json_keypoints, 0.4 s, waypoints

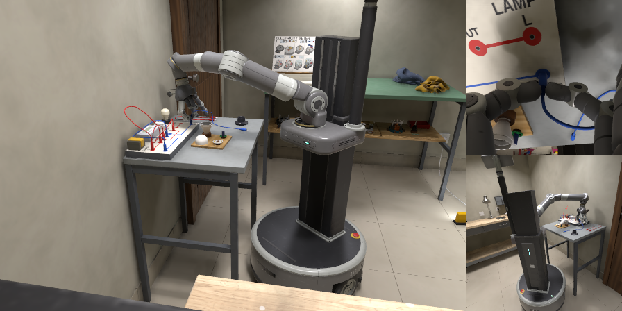R 397 -480 858, -9 18 -98, -89 -46 0, 4, tips 0 -16 158, 30 102 174, 0 12 160, -30 102 173. Base. Camera 1254 1045 1396, -54 -74 -39, -80 59 -1
{"arm": {"points": [408.2, -502.2, 975.2, 407.6, -474.8, 857.8, 386.3, -485.8, 857.8], "thumb": [0.0, -15.7, 158.1], "index": [30.3, 102.2, 173.8], "middle": [0.0, 11.5, 160.2], "ring": [-30.3, 102.4, 173.1]}, "base": [0.0, 0.0, 0.000]}

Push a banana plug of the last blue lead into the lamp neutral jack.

{"arm": {"points": [409.0, -502.2, 973.0, 406.8, -475.7, 855.5, 389.0, -484.8, 855.5], "thumb": [0.0, -16.9, 158.0], "index": [30.3, 101.8, 173.5], "middle": [0.0, 10.4, 160.1], "ring": [-30.3, 100.6, 173.7]}, "base": [0.2, 0.0, 0.000]}
